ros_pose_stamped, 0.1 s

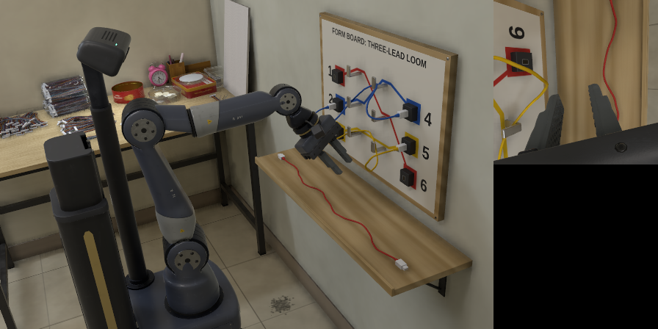R 463 -117 193, 53 -27 -80, -85 -25 -47, 30. Base. Camera -173 -1193 844, 30 84 -45, 92 -38 -9
pose: {position: {x: 0.4626, y: -0.1171, z: 0.1934}, orientation: {x: -0.729, y: 0.609, z: -0.306, w: 0.067}}
gripper: {position: 0.0303}
base: {forward: 0.0000, left: 0.0000, turn_left: 0.000}

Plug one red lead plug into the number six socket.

pose: {position: {x: 0.4594, y: -0.1620, z: 0.1638}, orientation: {x: -0.724, y: 0.632, z: -0.276, w: 0.026}}
base: {forward: -0.0001, left: 0.0000, turn_left: 0.000}
